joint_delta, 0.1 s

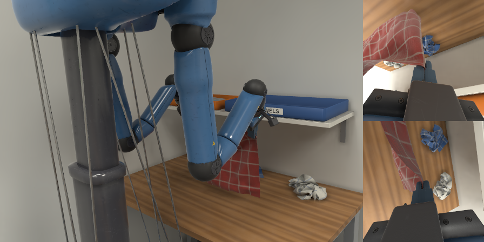R joints 2 -2 134 22 -103 -84, 467 -150 309, 46 35 -82, 88 -5 47, 2. L joints -6 3 132 7 -107 148, 484 146 308, 45 -17 -88, 62 76 17, 5. Torso joints 763. Camera -565 -805 623, 69 69 -20, 70 -71 -5

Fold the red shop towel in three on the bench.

R462482492465540537498 L544509462532521443495
